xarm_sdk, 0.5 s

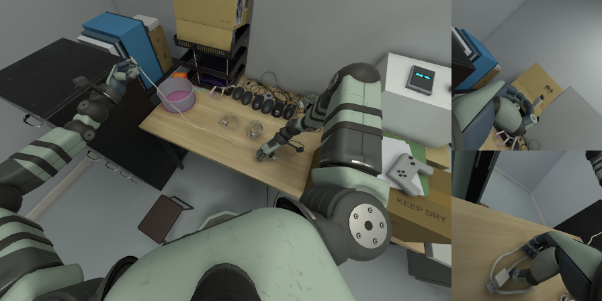R 357 -321 763, -9 2 -100, 1 100 2, 40, tips 12 13 104, 17 66 105, 3 65 105, -10 66 102. L 659 85 1146, 5 -98 21, -100 -6 -1, 0, tips 14 -32 91, 16 -42 92, 5 -38 53, -8 -36 47. Camera 117 -22 1442, 45 -16 -88, -33 -94 0
right.set_servo_cartesian([357.2, -320.7, 762.8, 179.0, -5.3, 179.4])
right.set_gripper_position(421)
right.move_thumb(12.3, 13.0, 104.2)
right.move_index(17.2, 65.7, 105.2)
right.move_middle(3.5, 65.4, 105.0)
right.move_ring(-10.3, 66.2, 102.5)
left.set_servo_cartesian([658.8, 85.3, 1145.6, -2.6, -78.1, 95.8])
left.set_gripper_position(0)
left.move_thumb(14.1, -31.6, 91.3)
left.move_index(16.1, -42.2, 92.0)
left.move_middle(5.5, -38.2, 52.7)
left.move_ring(-8.2, -36.4, 47.0)

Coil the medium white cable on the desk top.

right.set_servo_cartesian([358.4, -316.1, 763.4, 179.1, -5.6, 128.6])
right.set_gripper_position(424)
right.move_thumb(12.4, 12.7, 104.2)
right.move_index(17.2, 65.8, 105.2)
right.move_middle(3.4, 65.4, 105.0)
right.move_ring(-10.3, 66.0, 102.5)
left.set_servo_cartesian([657.3, 83.0, 1131.9, -2.5, -78.1, 95.7])
left.move_thumb(17.0, -47.6, 81.3)
left.move_index(19.3, -28.7, 81.5)
left.move_ring(-8.2, -35.7, 47.6)
